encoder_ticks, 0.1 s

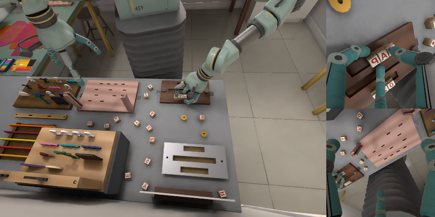R joints 116 59 -93 122 -111 123 12, 380 -281 280, 0 0 -100, -99 -17 0, 142, tips 0 -82 147, 71 41 147, -71 41 147. L joints 95 37 -122 111 -89 44 -46, 424 80 39, -8 -47 -88, -9 -88 48, 40, tips 0 27 147, 24 -16 147, -24 -14 146. Torso joints 349. Base. Camera 812 -42 640, -49 3 -87, 18 98 -7
3363,2720,992,3438,785,3446,2186,142,0,-82,147,71,41,147,-71,41,147,3127,2473,665,3313,1034,2543,1525,40,0,27,147,24,-16,147,-24,-14,146,349,0,0,2048

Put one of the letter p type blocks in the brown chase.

3363,2720,992,3437,785,3446,2185,142,0,-82,147,71,41,147,-71,41,147,3130,2474,668,3313,1040,2549,1521,45,0,27,147,30,-20,149,-24,-14,146,348,0,0,2048
